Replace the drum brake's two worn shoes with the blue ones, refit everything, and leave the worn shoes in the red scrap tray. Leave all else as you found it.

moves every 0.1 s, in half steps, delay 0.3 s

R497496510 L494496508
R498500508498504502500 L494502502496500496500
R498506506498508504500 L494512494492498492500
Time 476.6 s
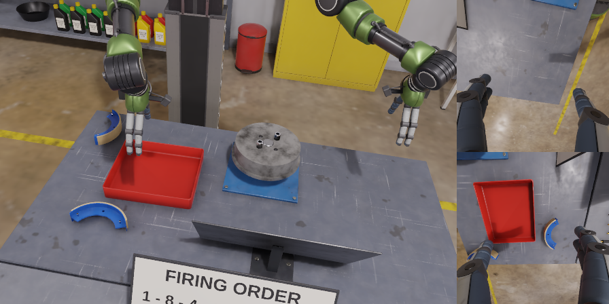C542 R457668457500600500492500400126t500425646i512574647m488574647e440582520 L640669480500600500508500600126t500575645i512426647m488426647e587596531

R498516504496516506500 L489534481485494481500
R498524504493522510500e502532508 L484554467474490470500
R498530502491530512500e503546514 L470566458462484462500
R498534504491536513500e503550518 L456562459454480459500
R498538506489540513500e503550514 L440554464448474461500
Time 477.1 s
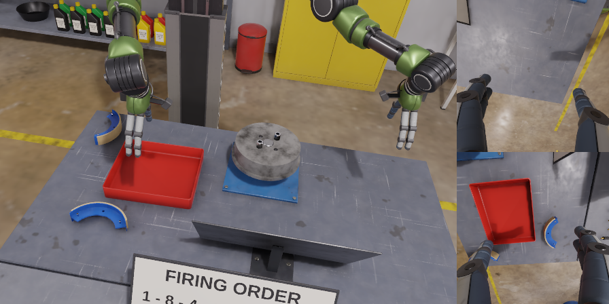C542 R457670457497600499486498401126t500425646i512574647m488574647e440586521 L639672478507600495506505600126t500575645i512426647m488426647e585600532

R498538508491544515500e505522512 L415540479440466464500
R499538510491546513500e506514508 L394526496434460470500
R501540516493550514500e501542518 L373510518431454482500
R501540520493554512500e498570530 L358494536432450494500
R500542530495558510500e493592544 L349484553437448508500
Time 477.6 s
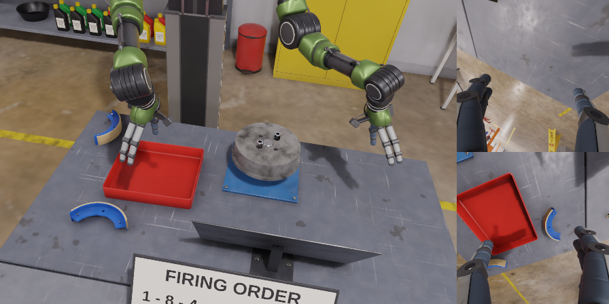C542 R457678455487599495463490408126t500425646i512574647m488574647e441594524 L631684469535588469496535594126t500575645i512426647m488426647e568630545

R500538536496560506500 L344482563445448519500
R497534548498560504500 L346482571454452529500
R494530560500558500500 L349486573462454536500
R490524574500554498500 L351492575471458542500
R485518587500550494500 L349496575481460547500
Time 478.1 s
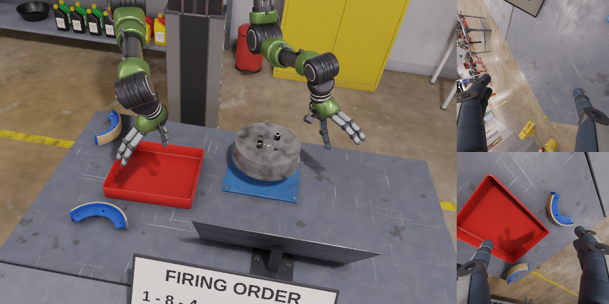C542 R457688460477597500428482433126t500425646i512574647m488574647e440609530 L598683477555566448465574557126t500575645i512426647m488426647e545652572

R480510597500544492500 L349500577489464549500
R478502601498536492500 L351504575497466550500
R476498601498530492500 L355508576503470548500
R476496601496526492500 L357510576509472549500
R476494601496524492500 L357512578515476547500
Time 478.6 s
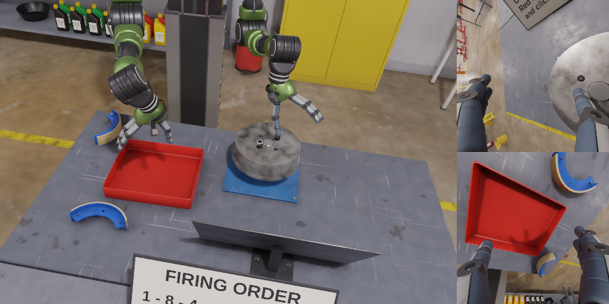C542 R455693477481598508407485465126t500425646i512574647m488574647e435633549 L566683493548573452429565528126t500575645i512426647m488426647e535657594

R476492605494522492500 L357514580521478545500
R476492605494522492500 L359514582525480544500
R478492603492524492500 L361514582530482542500
R482492601492526492500 L363514584532484538500
R484492597490528491500 L365514584534484536500
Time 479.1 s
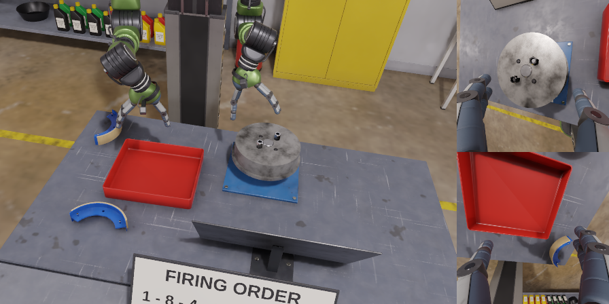C542 R450692498489599508402490484126t500425646i512574647m488574647e429649573 L535685510529590468407535515126t500575645i512426647m488426647e533657606

R489494587490526491500 L379514579532486530500
R492494574490524491500 L398510568529488526500
R495496556494520492500 L427508548521492517500
R496496536496514494500 L454506529513496511500
R499498520 L477504515508498506500
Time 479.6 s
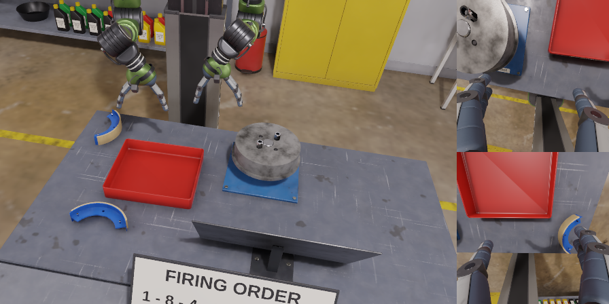C542 R447690519496600502400496504126t500425646i512574647m488574647e424657599 L506689528507599492401507508126t500575645i512426647m488426647e535657612

hold
hold
hold
L500498502
hold
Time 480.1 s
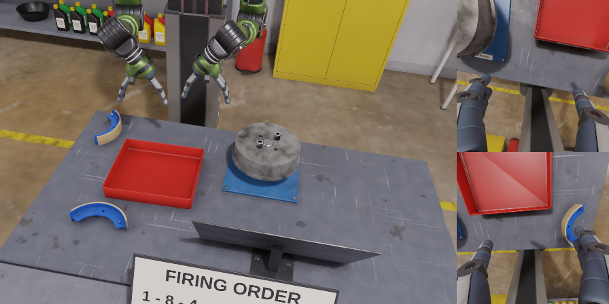C542 R446690525500600500401500512126t500425646i512574647m488574647e423657609 L498690534500600500400500505126t500575645i512426647m488426647e536657613

hold
hold
L500498502
R500498504
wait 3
R500500502
B501503500
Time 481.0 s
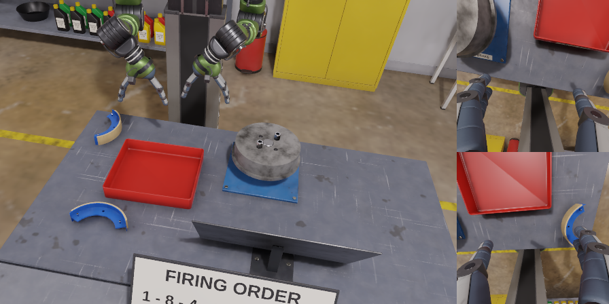C542 R446690525500600500401500511126t500425646i512574647m488574647e423657610 L498690534500600500400500505126t500575645i512426647m488426647e536657613

B502511499
B504521497
B506531496
B508540496
B509548495
B510555494
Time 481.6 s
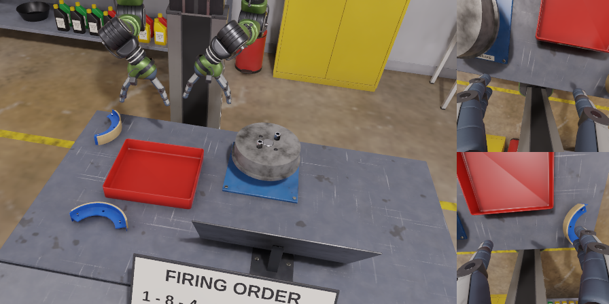C542 R449690524500600500401500512126t500425646i512574647m488574647e428657609 L500689533501600500400501505126t500575645i512426647m488426647e541657612

B511559493
B512562493
B513564493
B513565493
B512563493
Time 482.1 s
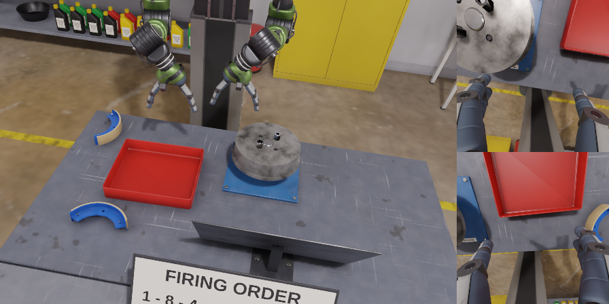C542 R474690517500600500401500514126t500425646i512574647m488574647e453657602 L525690525500600500400500507126t500575645i512426647m488426647e566657603

B511560494
B510556494
B510550494
B508542495
B506533496
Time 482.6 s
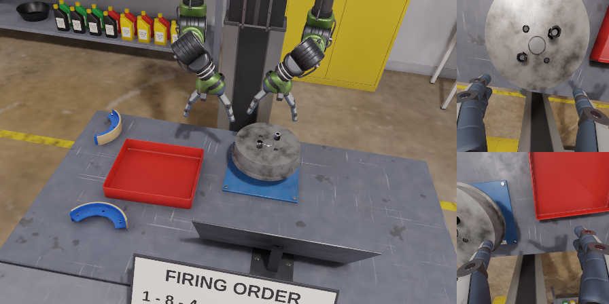C542 R504690508500600500401500516126t500425646i512574647m488574647e485657594 L556690514500600500400500510126t500575645i512426647m488426647e598657592

B504524497
B503515499
hold
hold
hold
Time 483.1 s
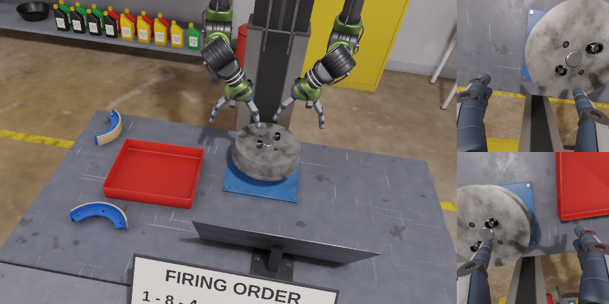C542 R523690502500600500402499518126t500425646i512574647m488574647e505657588 L575690507500600501401500511126t500575645i512426647m488426647e618657584

hold
hold
hold
hold
hold
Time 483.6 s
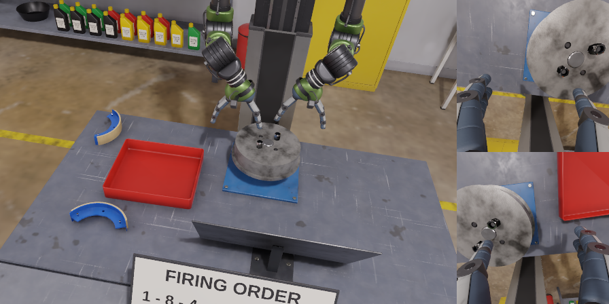C542 R523690502500600500402500518126t500425646i512574647m488574647e507657588 L575689507500600500401500511126t500575645i512426647m488426647e620657584

hold
hold
E497499
E484494
E469489
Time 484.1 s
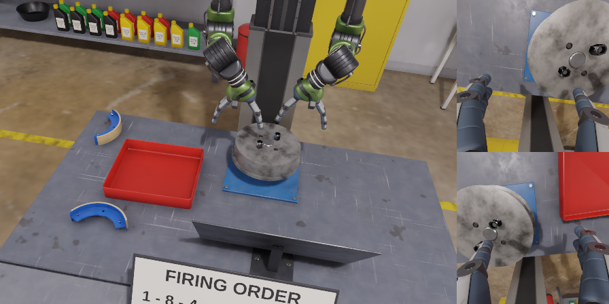C542 R524690501500600500402500518126t500425646i512574647m488574647e507657587 L576690507500600500401500511126t500575645i512426647m488426647e620657584

E465488
hold
hold
hold
hold
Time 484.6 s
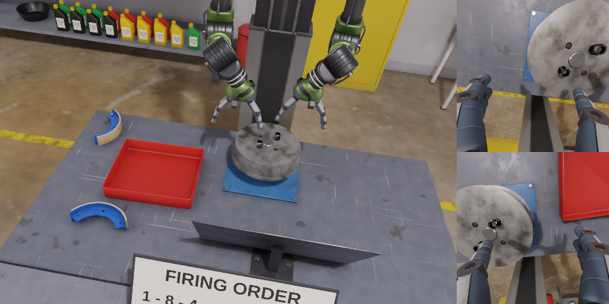C542 R524690501500600500402500518126t500425646i512574647m488574647e507657587 L576690507500600500401500511126t500575645i512426647m488426647e620657584

hold
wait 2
R505518503 L506518501
R509538505500502500500 L510538501500502500500
R511552506 L512550502
R509552507500502500500 L510550503
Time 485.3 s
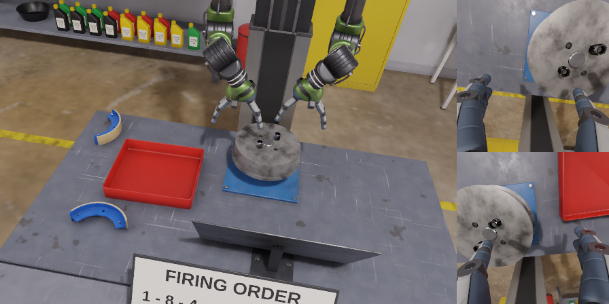C542 R524690501500600500402500518126t500425646i512574647m488574647e507657587 L576690507500600500401500511126t500575645i512426647m488426647e620657584

R505544505 L506544501500502500500
R503536504 L504538501
R500522502 L502524502
R500512502 L500512502
hold
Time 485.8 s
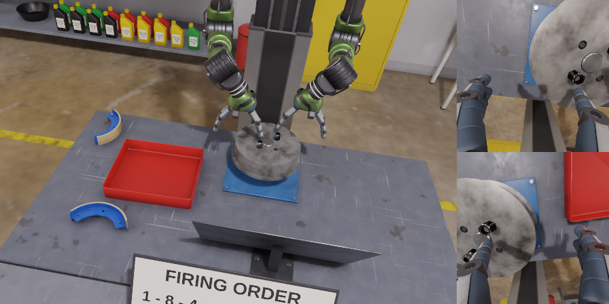C542 R526700502500600501402500519126t500425646i512574647m488574647e507657590 L578699507500600501401500513126t500575645i512426647m488426647e620656586

hold
hold
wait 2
R491498495 L491500495
R482498488 L482500490
R477498483 L478500485
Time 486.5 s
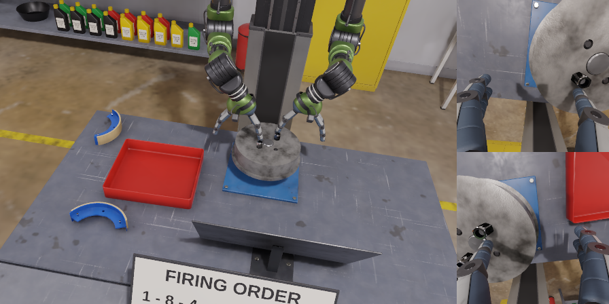C542 R526702502500600500402500519126t500425646i512574647m488574647e507657591 L578702507500600501401500513126t500575645i512426647m488426647e620656586

R479500481 L479498481
R485498478 L484498476
R489498469 L492498471
R499498464 L499500466
R507500463 L507502467t500498501
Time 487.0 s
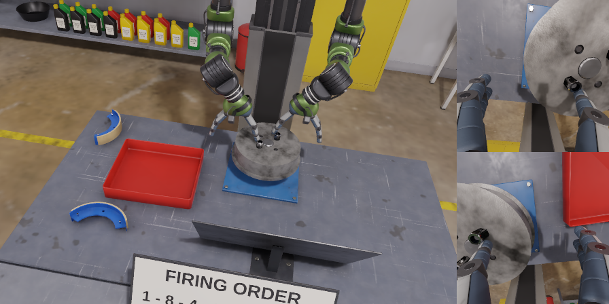C542 R522702500500600501402500518126t500424645i512574647m488574647e507657588 L574702505500600501401500514126t500576645i512426647m488426647e619657583

R516502471t500496498 L516502473t500496502
R524498482t500494498 L524500482
R530498496t500492497 L528500496t500496502
R529498508t500492497 L527498506t500497501
R527498516 L524498515
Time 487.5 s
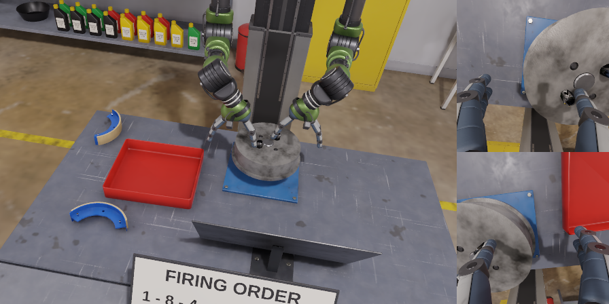C542 R522702493500600501402500519126t500430647i512574647m488574647e507657583 L574702498500600501401500513126t500576645i512426647m488426647e618657578

R524498525500500500500t500494497 L522498523
R519498532 L516498528
R511498537 L511498537t500501499
R503498536t500503501 L502500540t500503499
R495500533t500505502 L491500534t500505498
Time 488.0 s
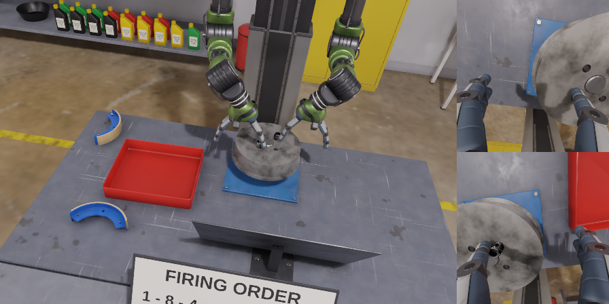C542 R527702494500600500402500521126t500420643i512574647m488574647e507657583 L580702498500600500401500511126t500572647i512426647m488426647e618657579

R485500522t500505502 L483500525
R480502515t500504502 L478500515t500506498
R477502507t500504502 L475500506
R476500501 L474500500t500505498
R477498493 L475498492t500504498
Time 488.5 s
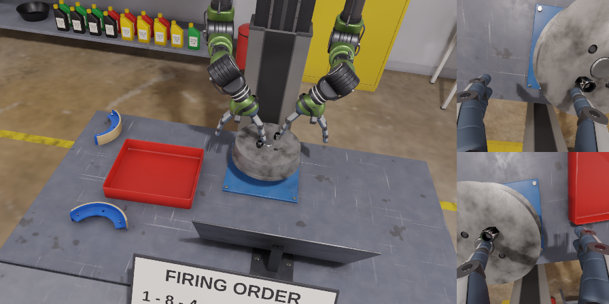C542 R527702500500600500402500520126t500423644i512574647m488574647e507657589 L580702505500600501401500513126t500572647i512426647m488426647e619657585

R480498485 L478498485t500504498
R484498476 L484498476
R489498469t500499500 L492498471t500501499
R499500468 L499500468t500499500
R508500471t500496499 L508500471t500497501
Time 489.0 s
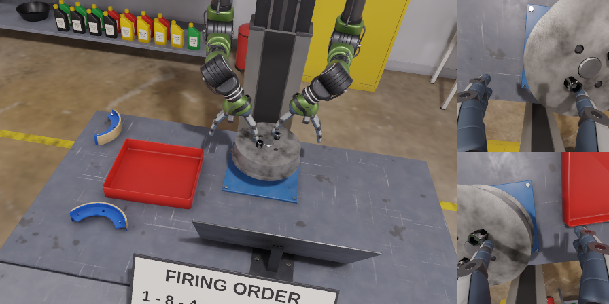C542 R522702500500600501402500519126t500427646i512574647m488574647e507657589 L574702504500600501401500514126t500578644i512426647m488426647e619657583

R517500479t500495498 L515500478
R524498486t500493497 L522498487t500495502
R530498496 L524498497t500496502
R529498504t500492496 L525498504
R528498514t500492496 L524500513t500497502
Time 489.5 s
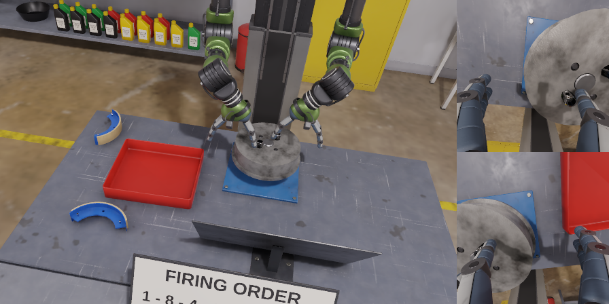C542 R522702493500600500402500520126t500430648i512574647m488574647e507657583 L575702498500600501401500513126t500578644i512426647m488426647e618657577

R526500523 L523500521t500497502
R521500533t500495497 L518500530t500497502
R513498536 L512500539
R504498538t500502501 L505500546t500496502
R495498537t500504502 L494500543
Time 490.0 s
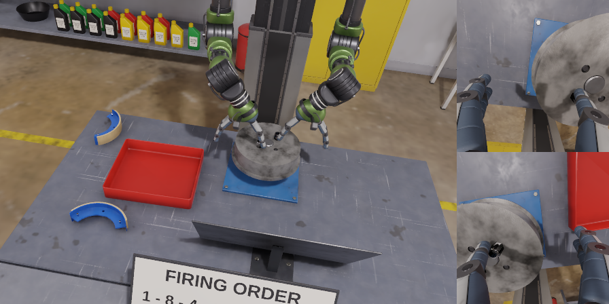C542 R527702493499600500402499521126t500420643i512574647m488574647e507657583 L579702497500600500401500511126t500577645i512426647m488426647e618657579

R486500526t500505503 L484498529t500503498
R482502515t500504502 L478500517t500505497
R485502506t500503502
L492500503t500503499
hold
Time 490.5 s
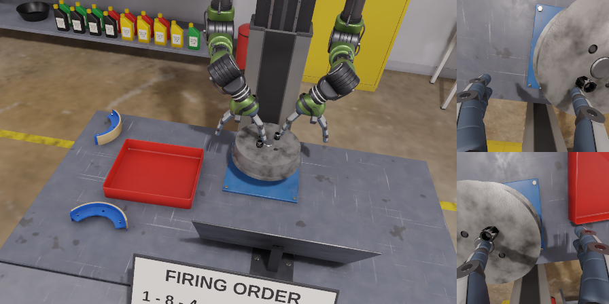C542 R527702501500600500402500520126t500423644i512574647m488574647e507657589 L580702505500600500401500512126t500572647i512426647m488426647e619657585

L498498502t500504499
Lt500504498
hold
hold
Lt500503498
